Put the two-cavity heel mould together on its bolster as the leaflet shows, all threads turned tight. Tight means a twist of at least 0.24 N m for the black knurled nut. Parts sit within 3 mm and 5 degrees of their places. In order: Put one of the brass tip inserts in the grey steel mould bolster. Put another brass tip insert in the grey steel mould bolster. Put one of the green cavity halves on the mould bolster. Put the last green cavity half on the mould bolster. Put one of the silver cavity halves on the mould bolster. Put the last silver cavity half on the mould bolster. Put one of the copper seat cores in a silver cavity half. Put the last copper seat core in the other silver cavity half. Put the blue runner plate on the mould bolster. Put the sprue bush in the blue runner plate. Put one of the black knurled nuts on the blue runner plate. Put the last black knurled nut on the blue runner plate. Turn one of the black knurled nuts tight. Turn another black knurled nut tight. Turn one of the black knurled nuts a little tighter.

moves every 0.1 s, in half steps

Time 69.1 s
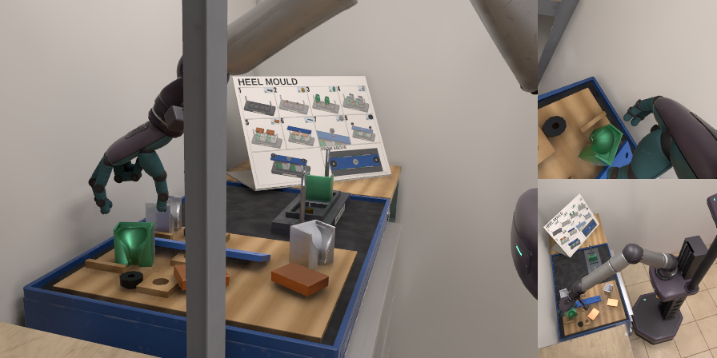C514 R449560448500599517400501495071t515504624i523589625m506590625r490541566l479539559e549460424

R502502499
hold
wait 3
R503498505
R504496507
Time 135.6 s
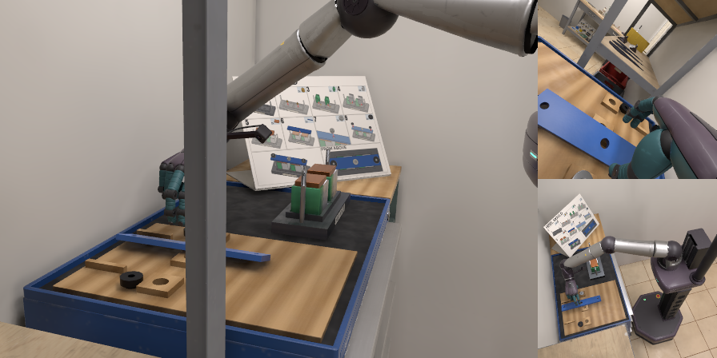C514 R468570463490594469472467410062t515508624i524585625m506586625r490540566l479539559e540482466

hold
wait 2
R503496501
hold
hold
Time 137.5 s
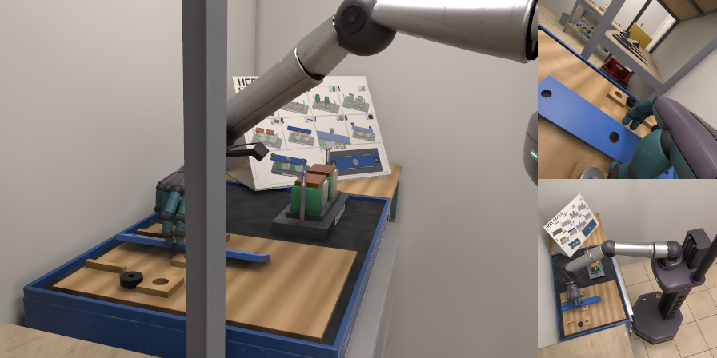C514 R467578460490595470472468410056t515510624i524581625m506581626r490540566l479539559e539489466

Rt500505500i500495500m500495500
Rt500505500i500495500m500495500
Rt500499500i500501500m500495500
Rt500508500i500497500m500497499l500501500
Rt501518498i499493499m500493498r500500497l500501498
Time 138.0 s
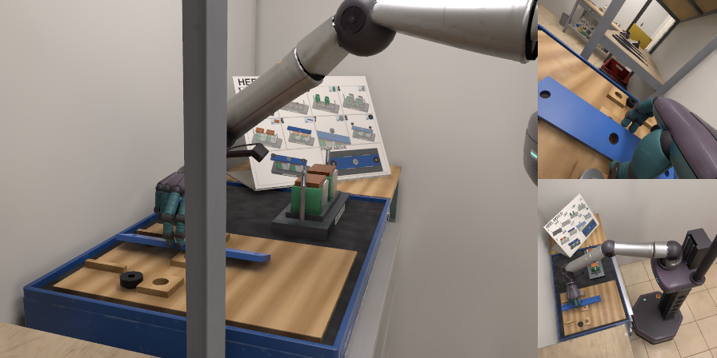C514 R467578460490595469472468410049t515512624i524577625m506576626r490540566l479539559e539489466

Rt501526496i499488498m500490497l501500497
R504502495502500499500t502524496m500490497r500500497l501500497
R503500493509500496500t502525496i499488498m500488497r500500497l501501498
R502498489521500491500t502524495r500500497l500500498
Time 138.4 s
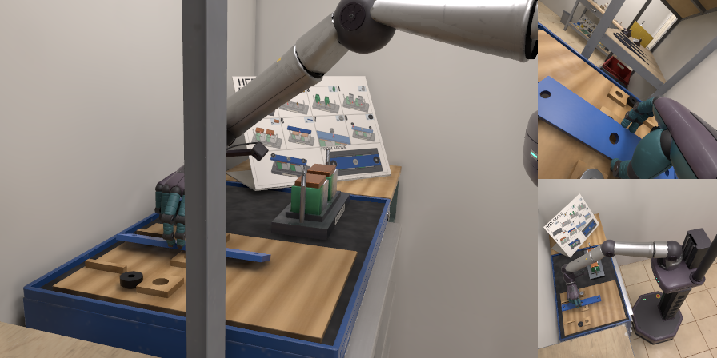C514 R467578460491596472471471409045t515515625i523575625m506575625r490540562l479540556e539488466

R502498484529500490500r500500497l500500498
R502500482533500488500
R502500482536500489500t502522495i499489498m499489497r500501497l500501498
R503500479533500488500
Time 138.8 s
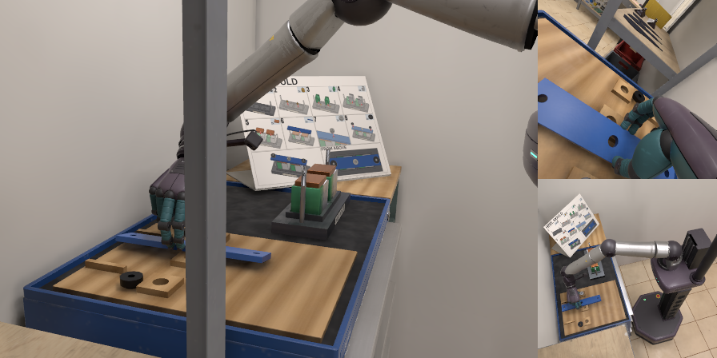C514 R467578459497599489470488405038t514518624i523572625m506572624r490540559l479540553e536477458

R505500471523498492500
R505500461514498496500i499491498r499501499l500501498
R505504456
R505508461502500499500
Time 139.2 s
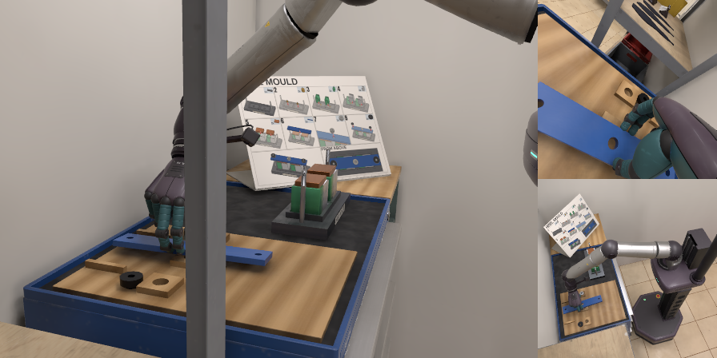C514 R467578454500600500470500404038t512517624i523569625m506570624r490541557l478541551e533471451

R503510472m500491498r500501499
R504510481
hold
hold
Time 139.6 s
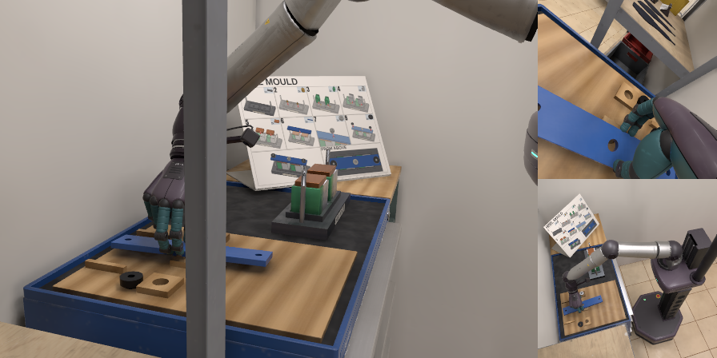C514 R467578452500600502470502405038t511515624i523567624m506569624r490542556l478541551e533469450

hold
Rt505523496i500496500m500495499r500501500l500500501
Rt505512499i501505501m500504500r500499502
Rt504498500i501514501m500513501r500499505l501498505
Rt504493500i501517500m500516501r500498509l501498508
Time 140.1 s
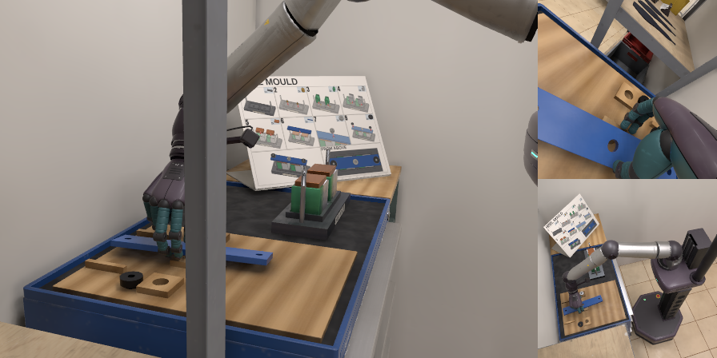C514 R467578451500600502470502405050t511512624i524576625m506577625r490541560l479540554e533470450

Rt505493500i500513500r500499507
Rt505497500i500506500
Rt506500501
Rr500500501
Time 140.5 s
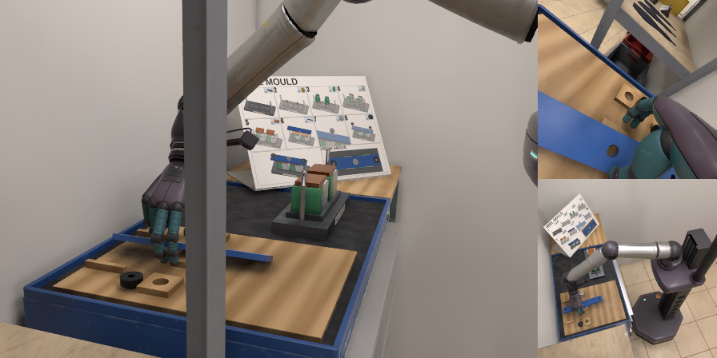C514 R467578450500600501471501404066t514505624i524585625m506585625r490540565l479539559e533470449

Rt505502501
R504500499t504504501
R504496499
R504492499t504505500
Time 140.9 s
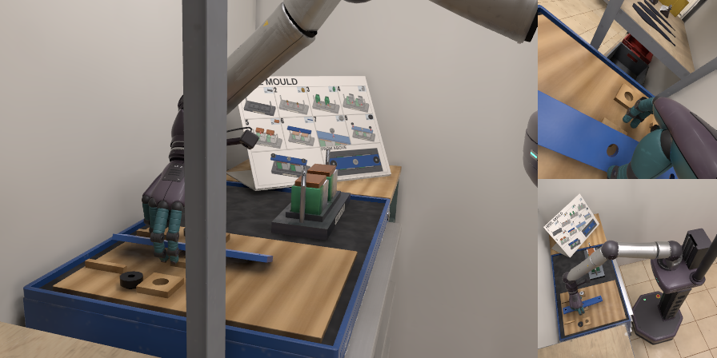C514 R467578451500600501471501404065t516506625i524585625m506585625r490540566l479539559e533470450

R504492499
Rt503505500
Rt502504500
hold
hold
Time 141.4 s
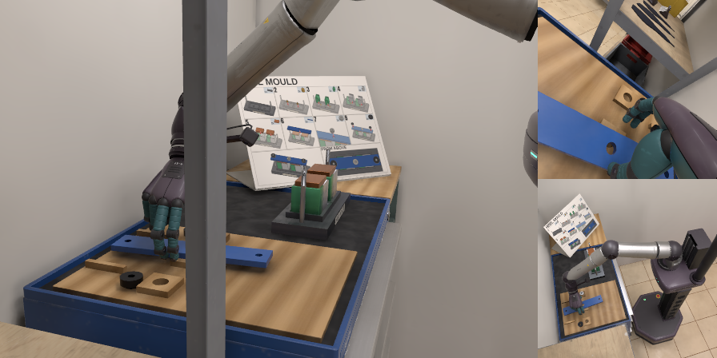C514 R467577451500600501470501404061t517509624i524585625m506585625r490540566l479539559e533469449

R512502504498496501500t501501500i500501500m500501500
R518502510498490501500
R524502515498486501500t500499500
R525502517498486501500
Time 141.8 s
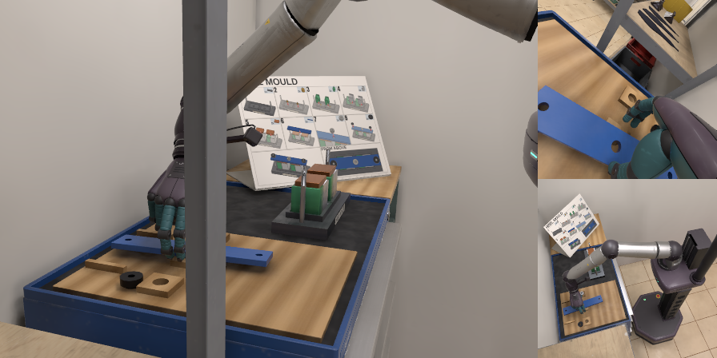C514 R469577452500600500476500403062t516509624i524586625m506586625r490540566l479539559e533469450

R520510513498490501500e504514517
R512516507t499498500e502518513
R507514503500496500500
hold
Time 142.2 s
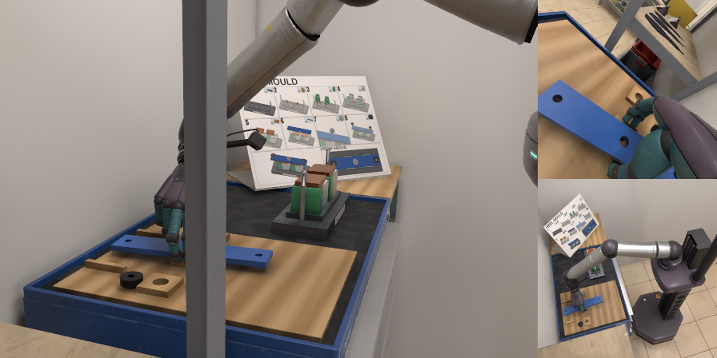C514 R471579453499600499480499402063t516508624i524586625m506586625r490540566l479539559e534471452

hold
hold
Rt499506500i500495500m500495500
hold
Rt500505500i500495500
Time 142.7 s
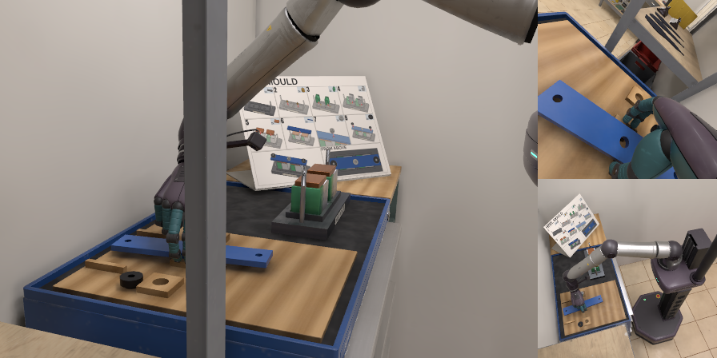C514 R471579453499600499480499402060t515510624i524585625m506585625r490540566l479539559e534471453

Rt500504500i500495500m500495500
Rt500499500i500495500
Rt500499500i500495500
Ri500499500
Rm500495500
Rm501500500
Rt501509500i500495500m500496500r500500499l500500499
Rt501520497i499490499m500490498r500500497l500500498
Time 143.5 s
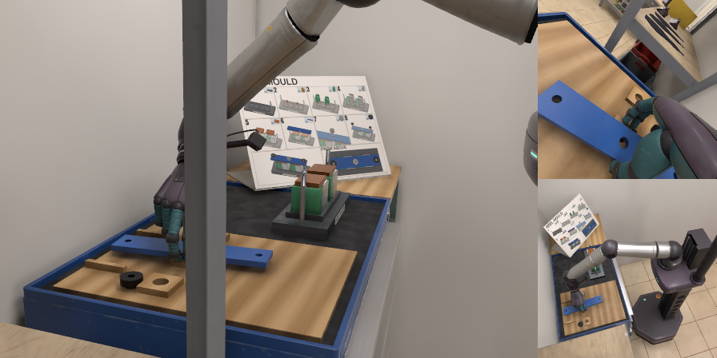C514 R471579453499600499480499402055t515514624i524583625m506584625r490540566l479539559e534471453

Rt502531493i499483498m500484497l501500497
Rt502529493i498482498m500483497r500500497
Rt503528492i498479497m500480496r500500497l501501498
R504490507r500500497l500500498
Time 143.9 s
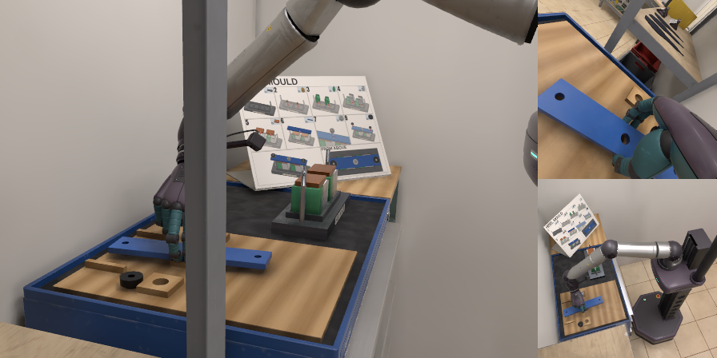C514 R471579453499600499480498402046t515520624i524582625m506582625r490540562l479540556e534471453

R506466508502502499500r500500497l500500498
R515436519502510499500r500500497l500500498
R528404532501520502500
R544392548501534502500t503531491i499483497m499485496r500501498l500501498e551392512
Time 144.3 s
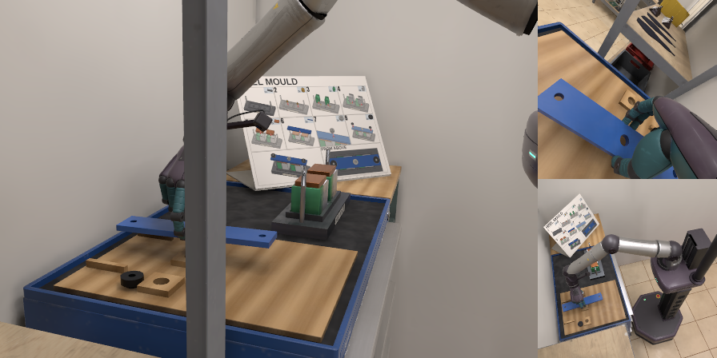C514 R474569456499600500473499404046t515518624i524579625m506579625r490540559l479540553e536463452

R559396564500546500500e564392518
R567404576500556500500e573398519
R574414583499560498500m500485496r500501498l500501499e574406514
R579428587500564500500e573416512
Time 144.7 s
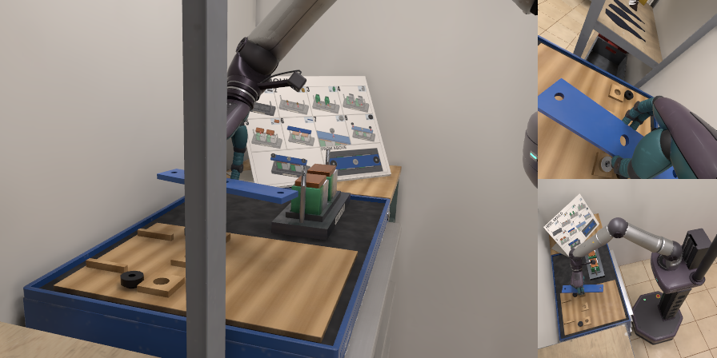C514 R485553470499600500443499418046t515518624i524579625m506579625r490541557l478541552e549444456

R585448593499568498500e569432514
R588470598500572500500r499502499e566446516
R592484603500576500500e560460518
R592494603500576500500e555468519
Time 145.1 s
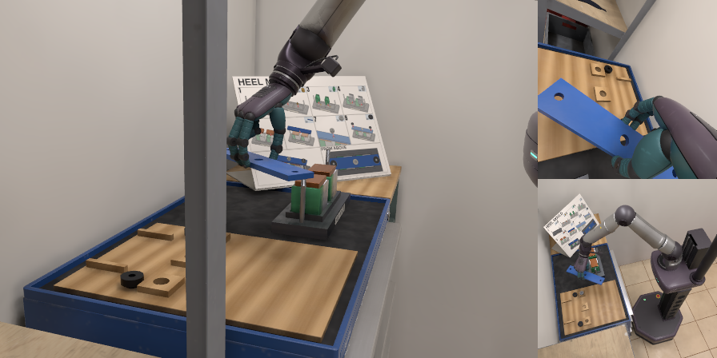C514 R499548487499600500413499450046t515518624i524579625m506579625r490543556l478542551e561433458

R594496603501576497500e551474519
R594498603501576497500e547478517
R594496603502576499500e542482516
R591498598500574500500
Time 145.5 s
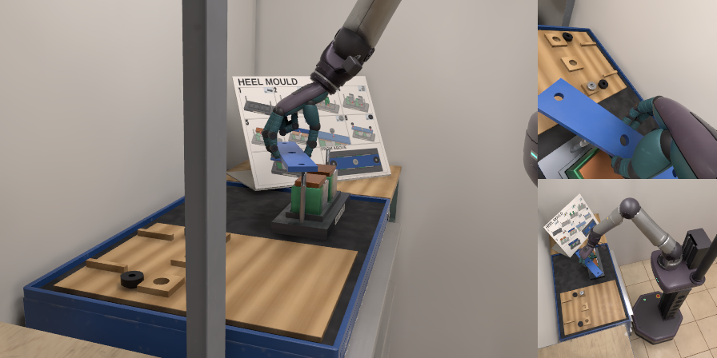C514 R515548506500600500400500495046t515518624i524579625m506579625r490543556l478542551e569429462

R585496593500570500500
R569502576500558500500
R551512555502542499500
R530516531502524499500
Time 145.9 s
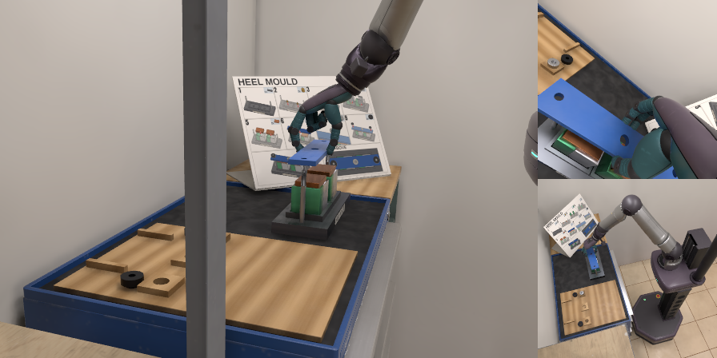C514 R526549519500600499404500527046t515518624i524579625m506579625r490543556l478542551e573428464

R515510512
hold
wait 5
R501496497
hold
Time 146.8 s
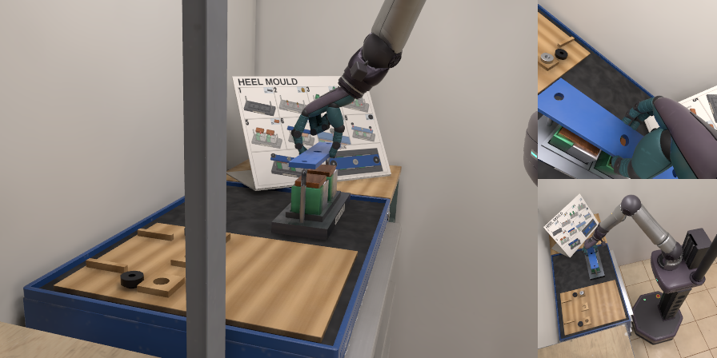C514 R527550520500600500405500530046t515518624i524579625m506579625r490543556l478542551e573429465

hold
R502504496503500501500
R503508498504500499500
R503512498
R502510499
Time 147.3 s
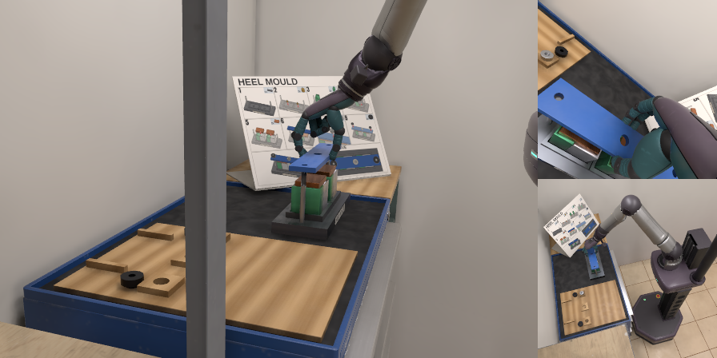C514 R528552520500600502405500530046t515518624i524579625m506579625r490543556l478542551e573429466

hold
hold
hold
hold
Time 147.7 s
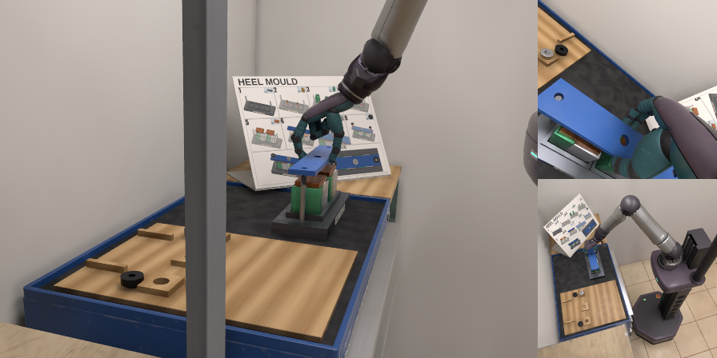C514 R527553520500600502405500530046t515518624i524579625m506579625r490543556l478542551e573430466

R502512496
R502524496
R502532499
R502528499
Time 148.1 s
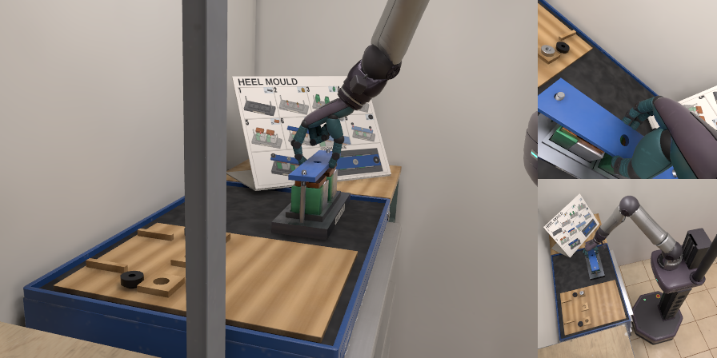C514 R527557520501600502405500530046t515518624i524579625m506579625r490543556l478542551e573432468

R502518499
R502508496
hold
hold
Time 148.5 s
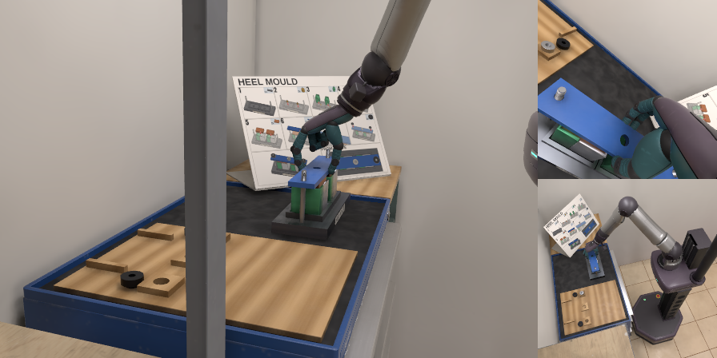C514 R527559520500600502405500530046t515518624i524579625m506579625r490543556l478542551e572434470

hold
R503500498t502516497i499491499m500492498
Rt501500500i500499500m500499500
Rt500498500i500502500m500502500
Rt500496500i500504500m500504500
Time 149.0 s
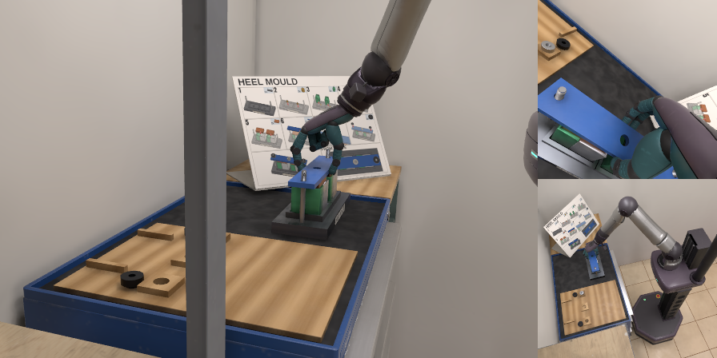C514 R527559520500600502405500530050t515516624i524581625m506581625r490543556l478542551e572434470

Rt500491500i500507500m500507500r500499502l500499502
Rt500492500r501496503l500498504
Rt500496500i500501500m500501500r500499505l500499503
Ri500497500m500497500r500499503l501498503
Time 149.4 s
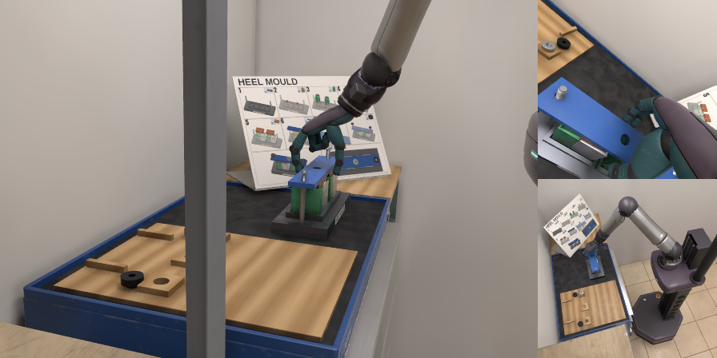C514 R528559520500600502405500530063t515509624i524586625m506586625r490541560l478540555e572434470

R501486497t500501500r500501505l501498503
R501466497l501499503
R485454484r500501503
R459458460500502500500r500500502l500500501e498470461
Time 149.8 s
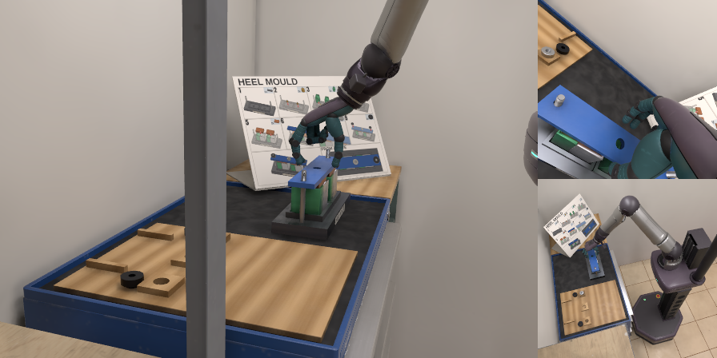C514 R526554518500600502405500530060t515509624i524584625m506584625r490541564l479539558e573431467

R429472432500504500500l500500501
R409486414500506500500
R398494404r500499501l500501501
R396498401498506501500
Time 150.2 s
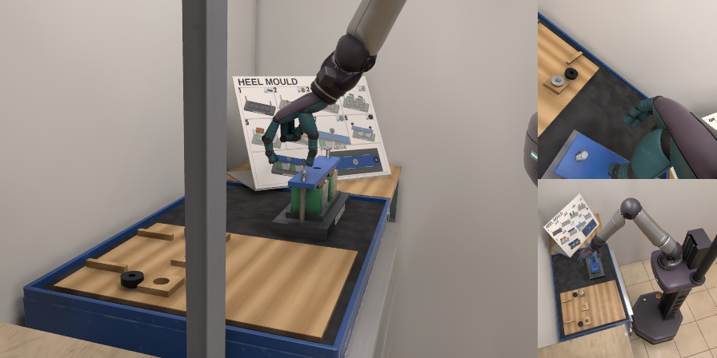C514 R510552504501600502405500533059t515509624i524584625m506584625r490541566l478539559e569428459

R397498402
R399498401498506501500
R399498401498506501500
R397498402
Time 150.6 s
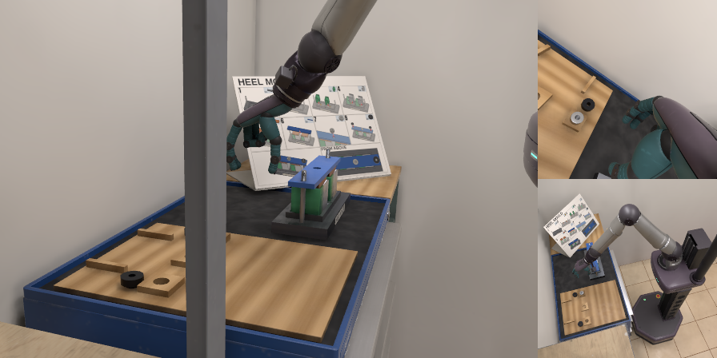C514 R495552489500600500407500536059t515509624i524584625m506584625r490540566l478539559e562428452

R407508410498504501500
R425526427
R451546451500504500500
R474562474
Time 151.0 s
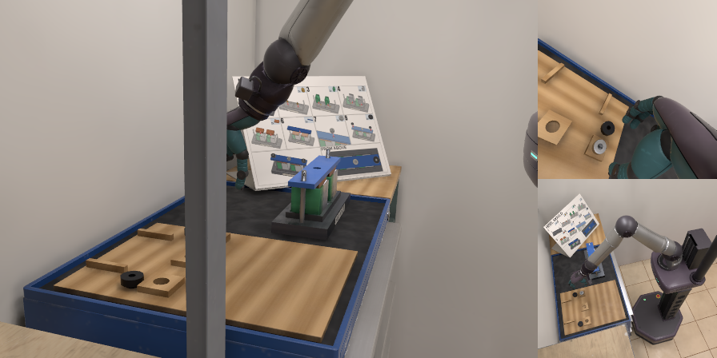C514 R480557474500600499408501538059t515509624i524584625m506584625r490540566l478539559e552432442

R492568491
R500566500501500502500
R502550503
R504528502
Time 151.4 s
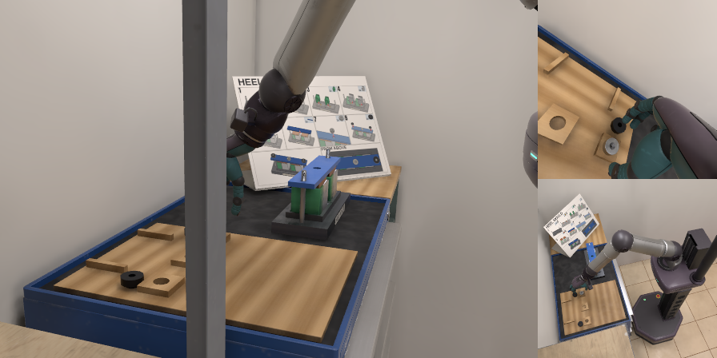C514 R479568474500600500408500538059t515509624i524584625m506584625r490540566l478539559e541442434

hold
hold
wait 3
R504500502
hold
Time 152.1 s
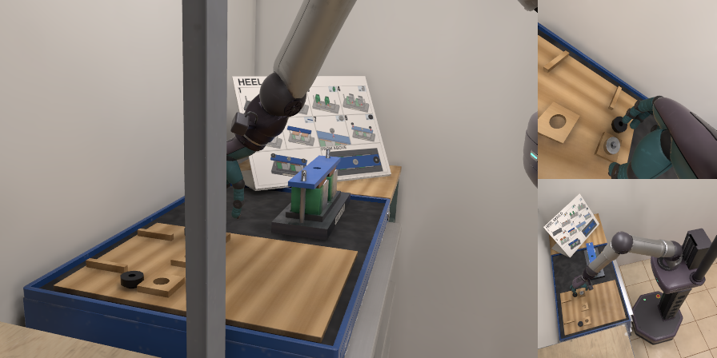C514 R479569474500600500408500538059t515509624i524584625m506584625r490540566l478539559e540443433

R504500502
hold
hold
R503506501t500511500i500489500m500490500
R503514501t500508500i499496500m500496499
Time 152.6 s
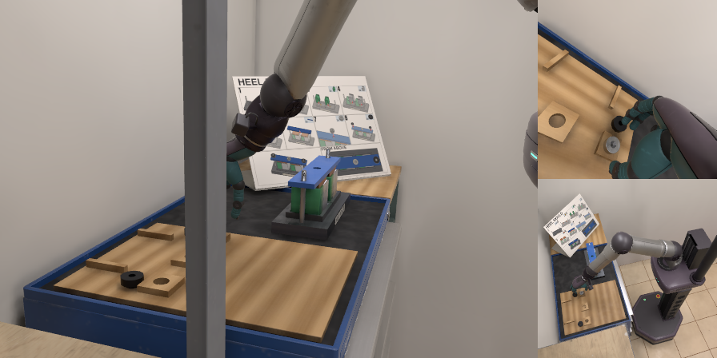C514 R479569474500600500408500538055t515512624i524581626m506581626r490540566l478539559e539443433

R502526499500498500500t500503500i500497500m500496500
R502534499t500503500i500496500m500496500e476534485
R502540499t500503500
R503540501t500504500
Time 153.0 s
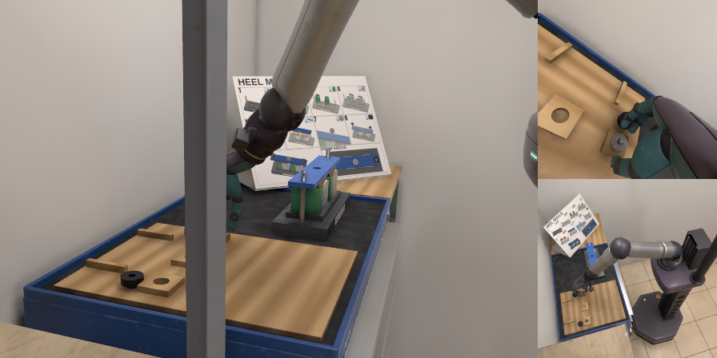C514 R479576474500600500407500537040t515519625i524574626m506574625r490540566l478539559e536448431

R503528501t500511498i499495499m500495499r500500499l501500499
Rt499500500i500499500m500499500r499500500l501500500
Rt500499500i500501500
Rm500502501r500500501
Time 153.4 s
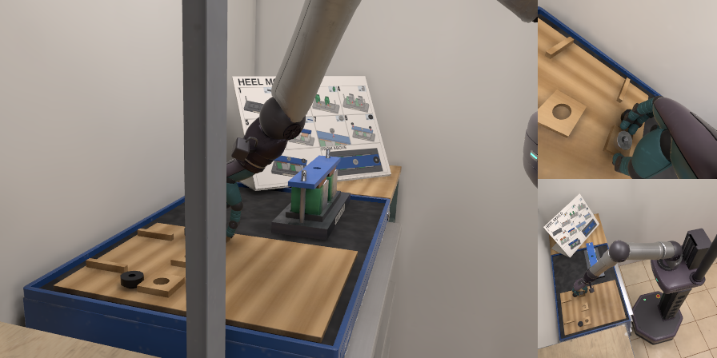C514 R479579474500600500407500538037t515521624i524573625m506573625r490540566l479539559e534452430

Rm500501500
Rt500504500i500495500m500495500
Rt500505500i500495500
Ri500495500m500495500
Rt500504500i500495500m500500499
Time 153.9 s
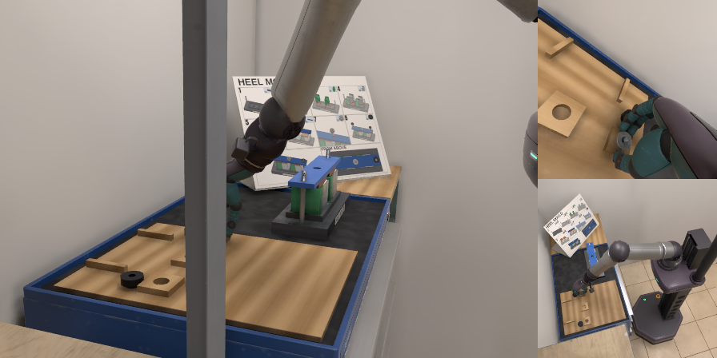C514 R479578474500600500407500538029t515525624i524568625m506571626r490540566l479539559e534452430

R504500499t500503500i500495500
Rt500503500i500497500
Rt500504500i500500499
Rt500502500i499496499m500499500
Rt500509497i499492498m500495499r500500498l500500498
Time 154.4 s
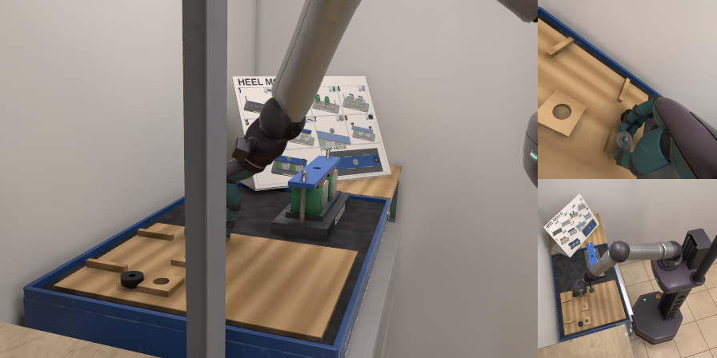C514 R479578474500600500407500538026t515529624i524568626m506572625r490540566l479539559e534452430

Rt501516495i498488498m500491498r500500497
R503496501t502517494i498487497m500490497r500500497l501500497
R506476501t502517495m499490497r500500497
R508450504i498486496m499489496r500500497l501501498
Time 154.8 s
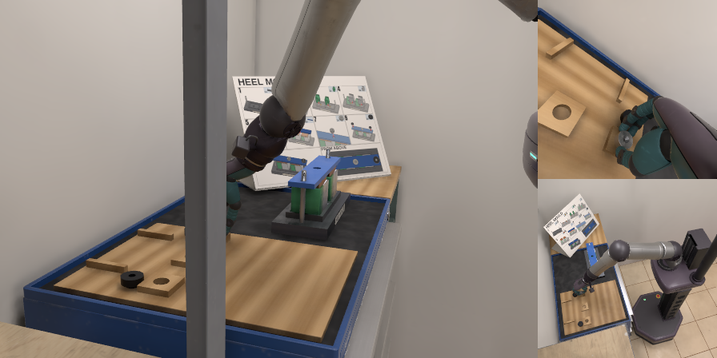C514 R480577474500600500407500537021t515531623i524566626m506568624r490540562l479539556e534451430

R522418519500502500500i498485496m500493498r500500497l500500498
R540402536t502517495i499486496r500500497l500500498
R559396552500504500500e585410556
R571402564t503518494i498488496m500495498r500501497l500501498e592418559
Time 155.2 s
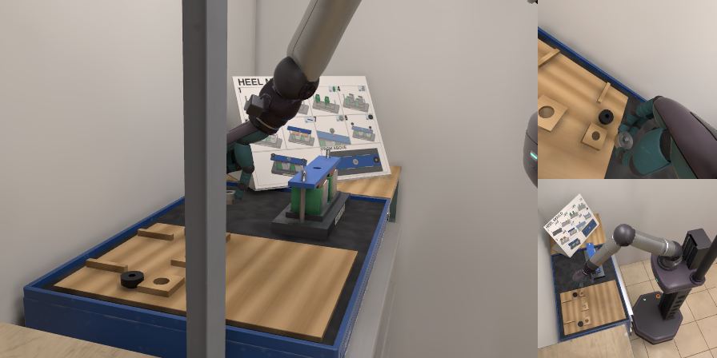C514 R486560481500600500408500539020t514531624i525565626m507567624r490540559l479540554e545437437

R582420573500504500500
R590440582500504500500
R598464586499504498500r499501499l500501498
R604484592499506498500
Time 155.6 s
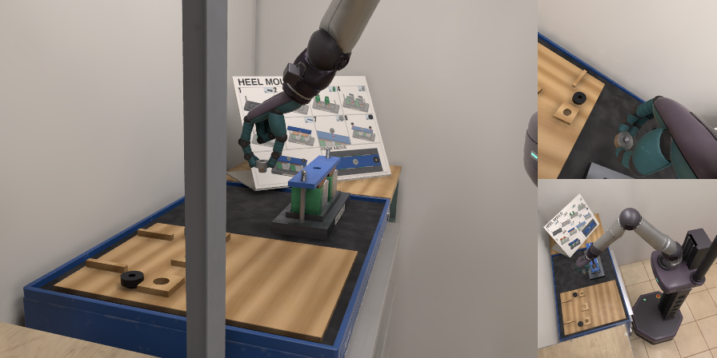C514 R501550495500600500409500541020t514531624i524565626m507567624r490541557l478541552e559427446

R605496594
R605500594500506500500t504518494r500501499
R603500590
R598500586500506500500
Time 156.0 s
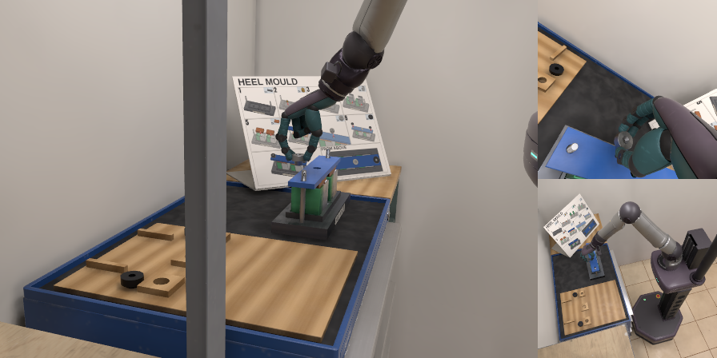C514 R519551512500600500410500544020t515531624i524565626m507567624r490542556l478541551e565427454

R576508568
R554516546
R528516520
R513508508
